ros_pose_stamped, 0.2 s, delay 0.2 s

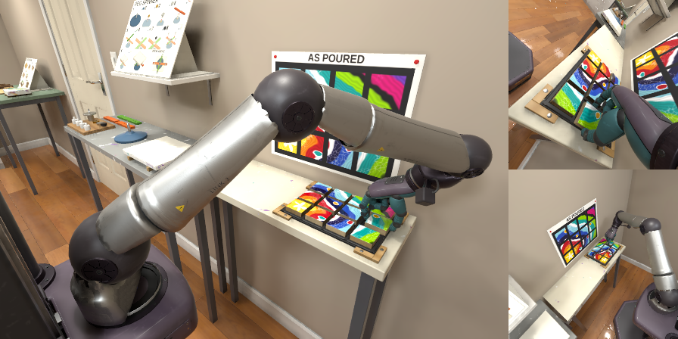R 565 -251 29, 14 1 -99, -2 100 1, 29, tips 16 16 124, 15 76 125, 6 45 62, -10 43 56, -22 42 51. Base. Camera -20 -402 437, 64 62 -45, 69 -73 -2
pose: {position: {x: 0.5648, y: -0.2511, z: 0.0286}, orientation: {x: -0.012, y: 0.998, z: 0.004, w: 0.068}}
gripper: {position: 0.0292}
thumb: {thumb_x: 0.0159, thumb_y: 0.0163, thumb_z: 0.1244}
index: {index_x: 0.0151, index_y: 0.0762, index_z: 0.1251}
middle: {middle_x: 0.0065, middle_y: 0.0449, middle_z: 0.0623}
ring: {ring_x: -0.0101, ring_y: 0.0433, ring_z: 0.0555}
little: {little_x: -0.0218, little_y: 0.0417, little_z: 0.0506}
base: {forward: 0.0000, left: 0.0000, turn_left: 0.000}

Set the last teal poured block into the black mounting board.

pose: {position: {x: 0.5649, y: -0.2546, z: 0.0274}, orientation: {x: -0.018, y: 0.997, z: -0.004, w: 0.072}}
gripper: {position: 0.0139}
thumb: {thumb_x: 0.0168, thumb_y: 0.0292, thumb_z: 0.1225}
index: {index_x: 0.0162, index_y: 0.0640, index_z: 0.1232}
middle: {middle_x: 0.0065, middle_y: 0.0449, middle_z: 0.0622}
ring: {ring_x: -0.0104, ring_y: 0.0428, ring_z: 0.0557}
little: {little_x: -0.0210, little_y: 0.0408, little_z: 0.0513}
